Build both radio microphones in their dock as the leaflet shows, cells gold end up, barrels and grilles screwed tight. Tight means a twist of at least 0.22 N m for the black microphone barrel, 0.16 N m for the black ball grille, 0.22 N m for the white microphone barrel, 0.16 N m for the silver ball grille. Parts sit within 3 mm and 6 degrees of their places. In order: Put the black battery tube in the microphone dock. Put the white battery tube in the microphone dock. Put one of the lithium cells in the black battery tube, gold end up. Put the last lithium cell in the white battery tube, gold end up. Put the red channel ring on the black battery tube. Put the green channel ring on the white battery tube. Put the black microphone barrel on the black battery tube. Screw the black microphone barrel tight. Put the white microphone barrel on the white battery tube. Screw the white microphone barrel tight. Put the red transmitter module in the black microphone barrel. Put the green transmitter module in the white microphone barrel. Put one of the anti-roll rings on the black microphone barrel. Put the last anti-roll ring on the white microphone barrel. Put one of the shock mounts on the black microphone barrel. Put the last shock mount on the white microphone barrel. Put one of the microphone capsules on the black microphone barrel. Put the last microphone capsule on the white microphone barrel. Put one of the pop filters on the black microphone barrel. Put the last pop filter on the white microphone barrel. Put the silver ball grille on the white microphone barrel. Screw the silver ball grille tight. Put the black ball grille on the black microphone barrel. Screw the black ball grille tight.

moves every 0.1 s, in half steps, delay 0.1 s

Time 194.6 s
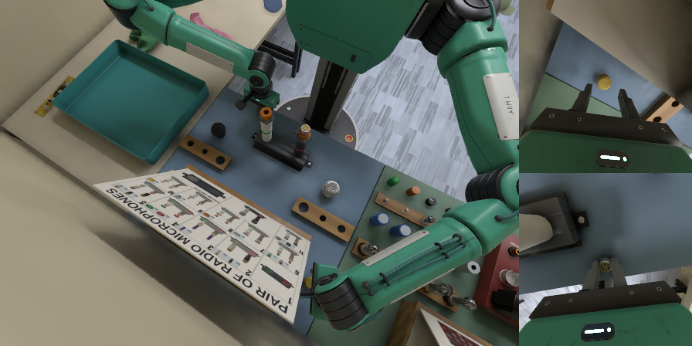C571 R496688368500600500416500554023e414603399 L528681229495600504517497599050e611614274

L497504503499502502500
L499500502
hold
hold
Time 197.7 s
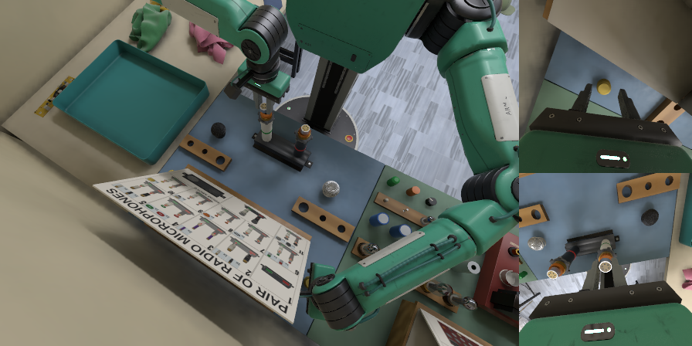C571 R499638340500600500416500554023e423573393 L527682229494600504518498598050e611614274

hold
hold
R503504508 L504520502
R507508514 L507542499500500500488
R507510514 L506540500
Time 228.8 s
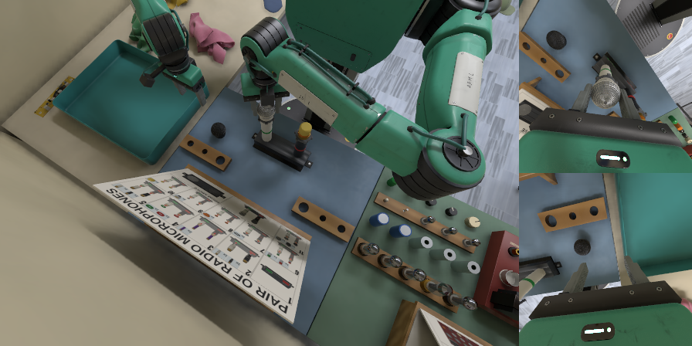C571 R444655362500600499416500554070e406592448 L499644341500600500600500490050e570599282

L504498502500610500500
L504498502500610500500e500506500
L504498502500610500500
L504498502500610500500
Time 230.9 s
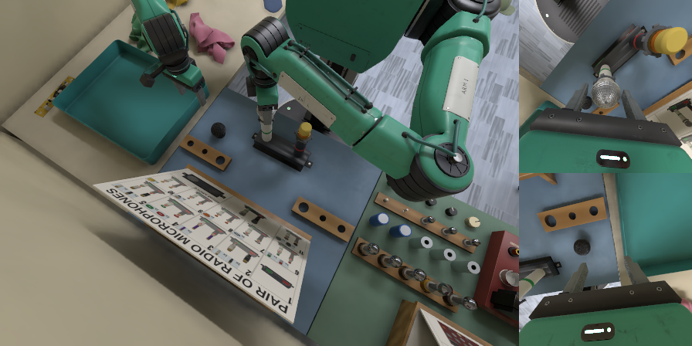C571 R444655363500600499416500554070e406592448 L499644342500600499529499404064e569602282

L504500502499390502500
L504498502499390502500e503490499
L503498499501390503500
L503498499501390503500e504484500
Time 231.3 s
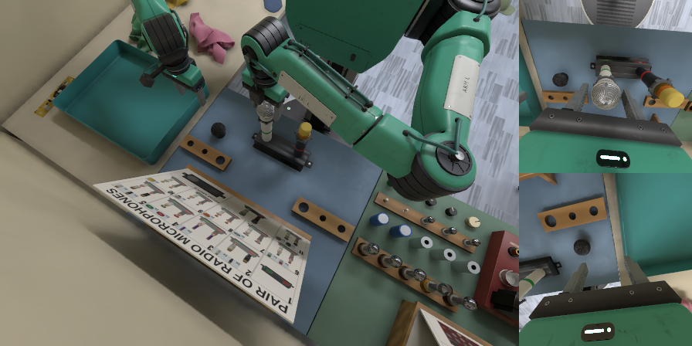C571 R444655363500600499416500554070e406592448 L499644342500600500594500465064e570600282

L502498501500390500500
L502496501500390500500
L504498502502390501500
L504498502501392503500
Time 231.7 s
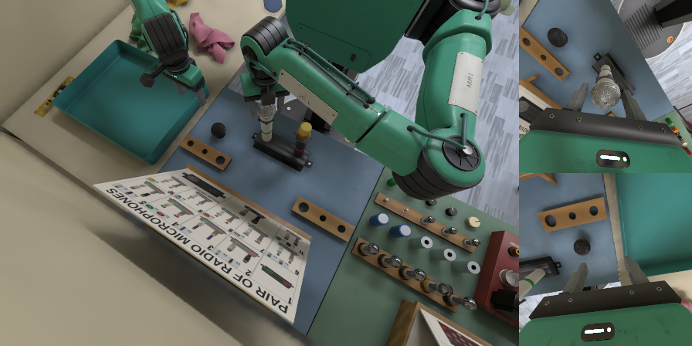C571 R444655363500600499416500554070e406592448 L499644342500600500593500536064e570597282

L503498499499392502500e502486501
L503498499500390500500
L502498501500390500500
L504500502502390501500e502488501
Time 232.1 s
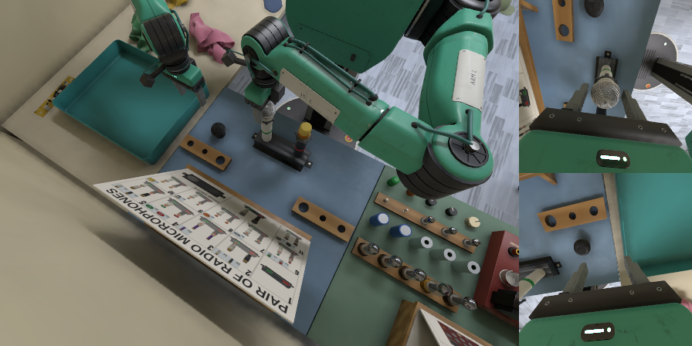C571 R444655363500600499416500554070e406592448 L499644341500600500538500592064e570594282

L504498502501390503500
L504498500499390502500
L502498501500390500500e498484504
L502498501502394501500
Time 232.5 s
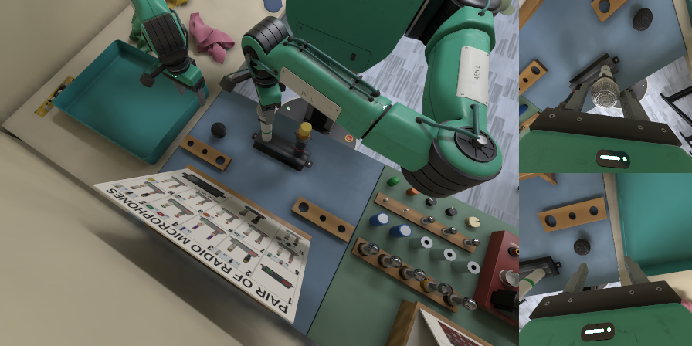C571 R444655363500600499416500554070e406592448 L499644342500600499458501591064e571591283

L502498501501414503500
L504498502500438500500
L504498502500468500500
L502500501500490500500
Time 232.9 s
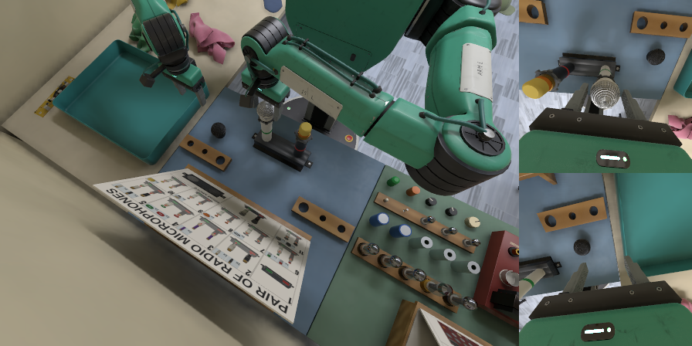C571 R444655363500600499416500554070e406592448 L499644342500600500416500554064e571589283

hold
L504498500500500500460
L504498502500500500460
L504498502499500502460
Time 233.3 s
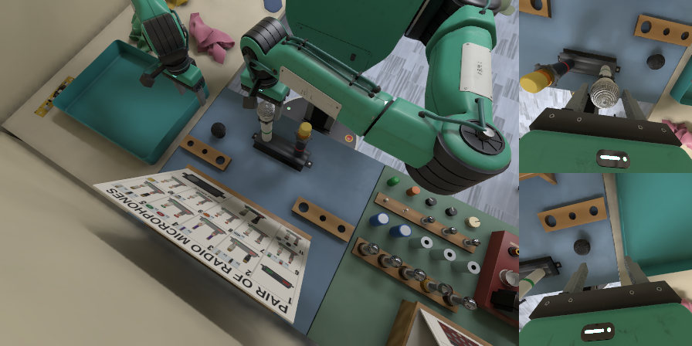C571 R444655363500600499416500554070e406592448 L499644341500600500415500552053e571589283

L502498501499500502490
L502498501500500500490
L502498501502500501490
hold
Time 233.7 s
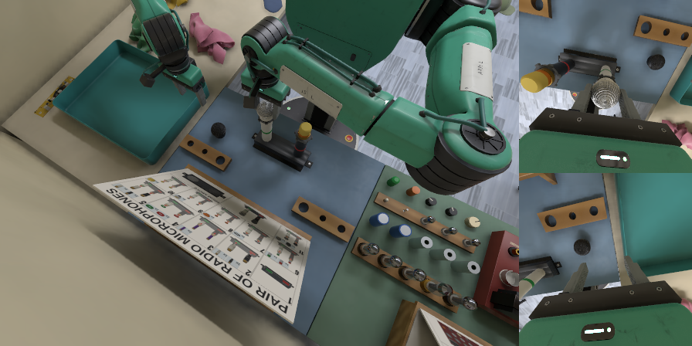C571 R444655363500600499416500554070e406592448 L499644342500600499415501552050e571589283

hold
hold
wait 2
L502498501500546500500e501506498
L502498501500592500500
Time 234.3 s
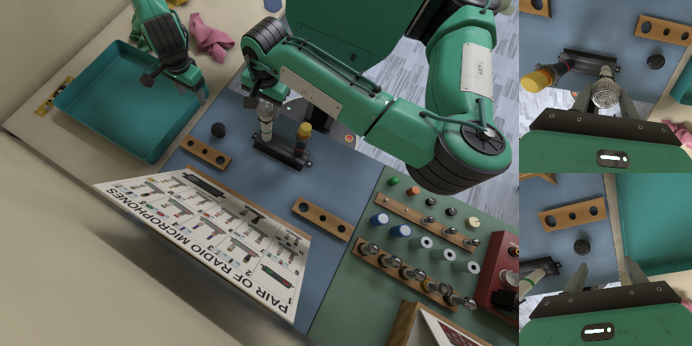C571 R444655363500600499416500554070e406592448 L499644341500600500417500555050e571589283

L502498501500608500500
L504498502500610500500e499518497
L504498502500610500500
L504498502500610500500
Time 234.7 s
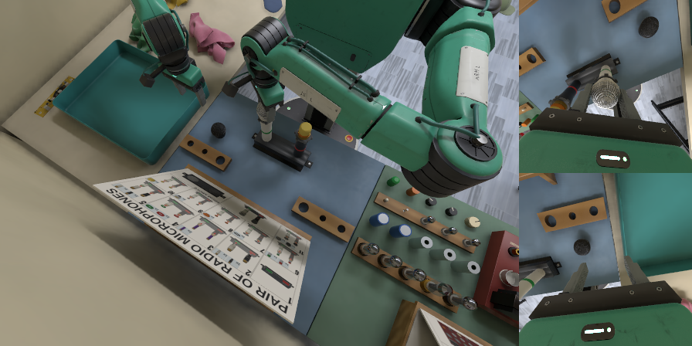C571 R444655362500600499416500554070e406592448 L499644342500600500482500598050e571593282

L502498501500610500500e498514499
L502498501498610499500
L502498501498610499500
L504498502498610499500
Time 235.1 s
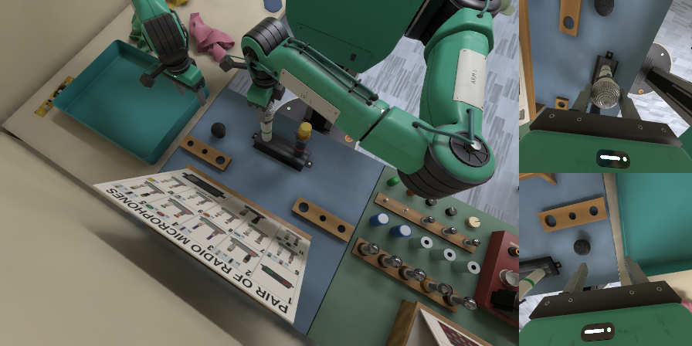C571 R444655363500600499416500554070e406592448 L499644342500600500560500580050e570596282

L504498502500610500500
L502498501500610500500e497508501
L502498501498610499500
L504498502498610499500
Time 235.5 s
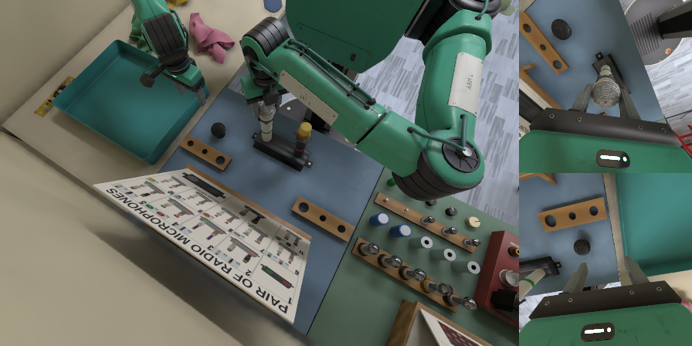C571 R444655362500600499416500554070e406592448 L499644342500600500599500511050e570598282

L504498502500610500500
L504498500501610498500
L503498499501610498500
L502498501498610499500e497504501
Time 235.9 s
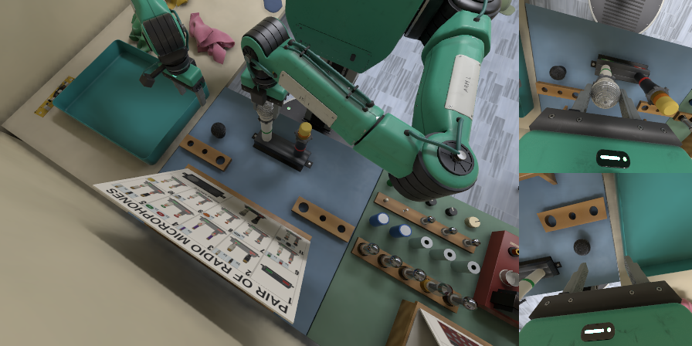C571 R444655363500600499416500554070e406592448 L499644342500600500576500435050e570602282

L504498502498610499500
L504498502498610499500
L504498500498610499500
L503498499498606499500
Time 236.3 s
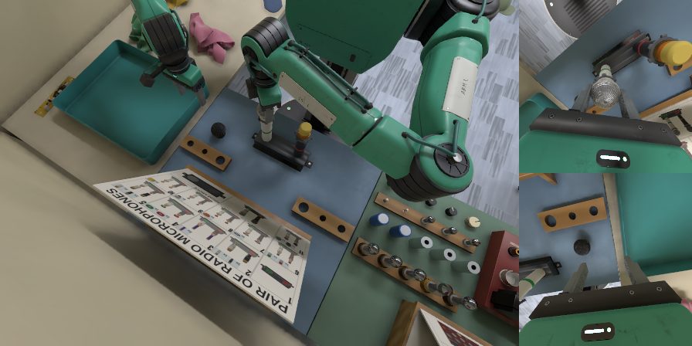C571 R444655363500600499416500554070e406593448 L499644342500600500493500400050e569603282

L503498499498586499500e497502501
L502498501498562499514
L502498501499532502500
L504498502499510502500
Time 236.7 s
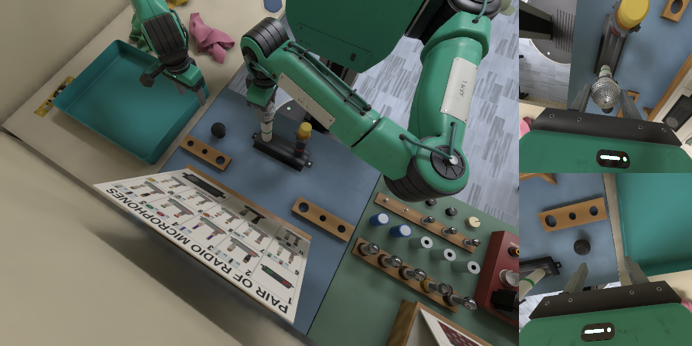C571 R444655363500600499416500554070e406592448 L499644342500600500449500414064e569604282

hold
hold
L502498501500500500500
L502498501500492500500
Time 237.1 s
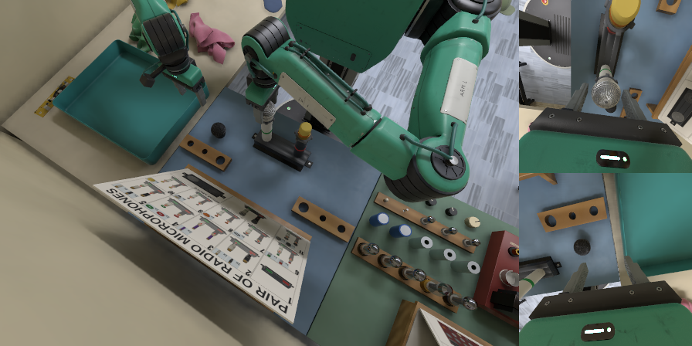C571 R444655363500600499416500554070e406592448 L499644342500600500448500415064e569604282

L503498499500454500500
L504498500500414500500
L504498502500394500500e503488499
L502498501499390502500
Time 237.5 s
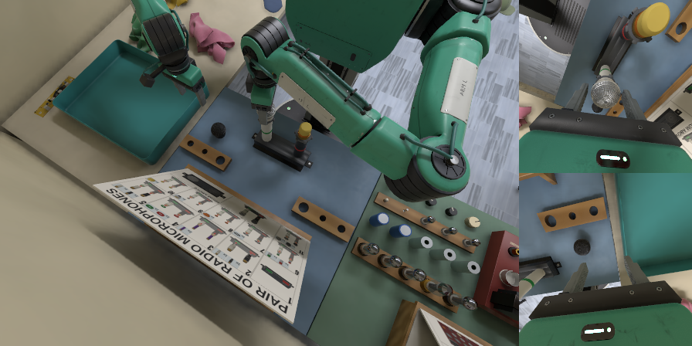C571 R444655362500600499416500554070e406593448 L499644342500600500498500400064e569603282

L502498501499390502500
L504498502499390502500
L504500502500390500500
L502498501502392501500
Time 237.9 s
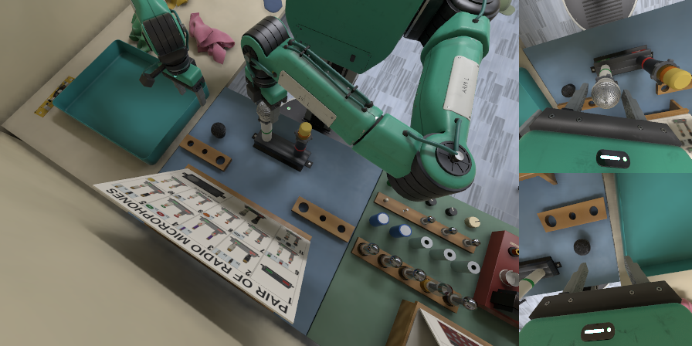C571 R444655363500600499416500554070e406593448 L499644342500600499572499431064e569601282

L502498501501392503500e505488498
L503498499499390502500
L504498500500390500500
L504500502500390500500
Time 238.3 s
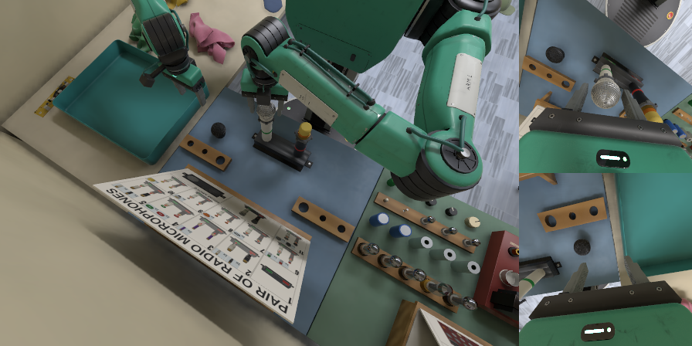C571 R444655363500600499416500554070e406592448 L499644342500600500600500505064e570599282

L502498501500390500500e503488499
L502498501499390502500
L502498501499390502500
L504498502501390503500e504486500
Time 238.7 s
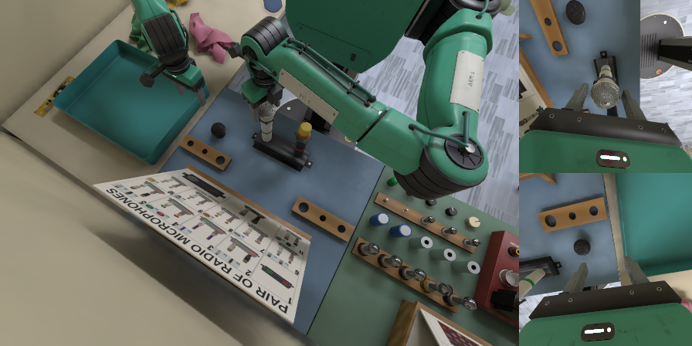C571 R444655363500600499416500554070e406592448 L499644342500600499564501577064e570596282

L503498499502390501500
L503498499502390501500
L504498502500392500500
L504498502499392502500
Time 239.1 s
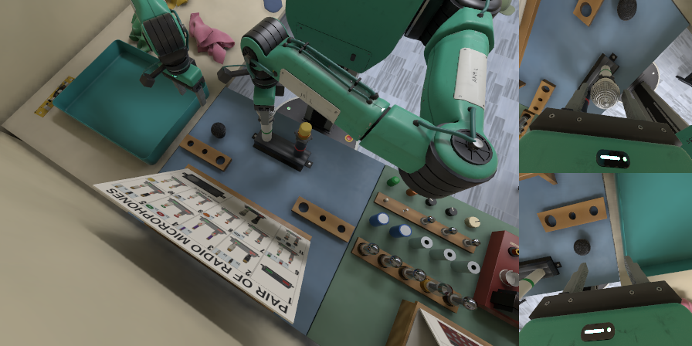C571 R444655362500600499416500554070e406592448 L499644342500600500488500599064e571593282

L502498501499390502500e504482500
L502498501502394501500
L502498501502414501500
L504498500500438500500
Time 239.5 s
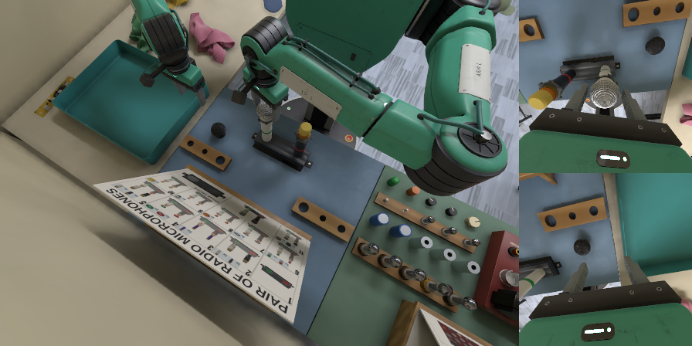C571 R444655363500600499416500554070e406592448 L499644342500600500420500560064e571590283

L504498500500466500500
hold
hold
L502500501499500502460
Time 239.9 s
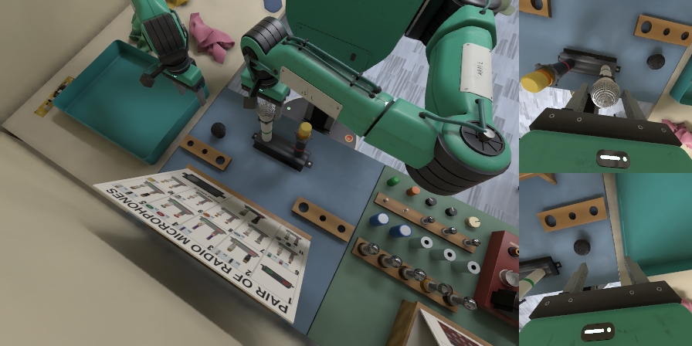C571 R444655363500600499416500554070e406592448 L499644341500600500415500552061e571589283

L502500501499500502460
L504498502500500500460
L504498502500500500490
L502498501500502500490
L502498501500502500490
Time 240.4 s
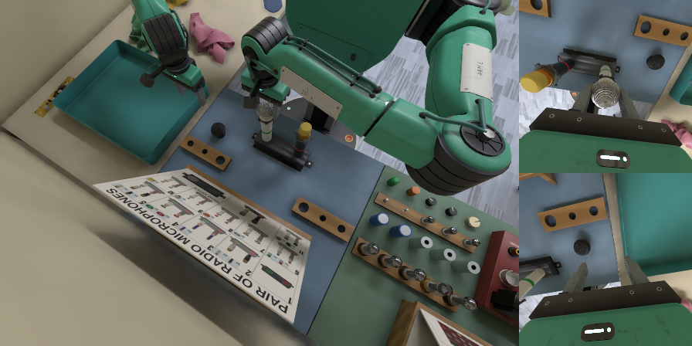C571 R444655363500600499416500554070e406592448 L499644342500600500415500552050e571589283

L504498502500500500500
hold
hold
hold
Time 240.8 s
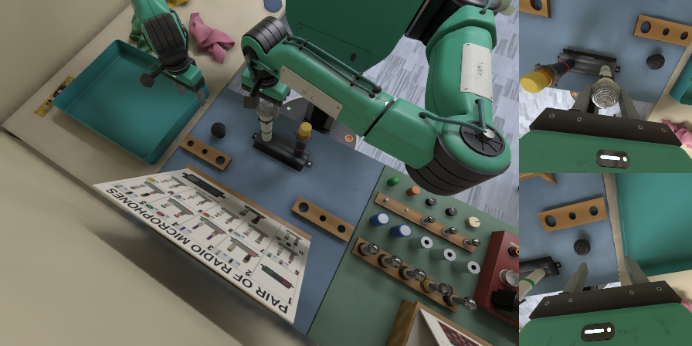C571 R444655363500600499416500554070e406592448 L499644342500600500415500552050e571589283

hold
L502498501500546500504e497504501
L502498501500592500500
L502498501500610500500
L504498502498612499500
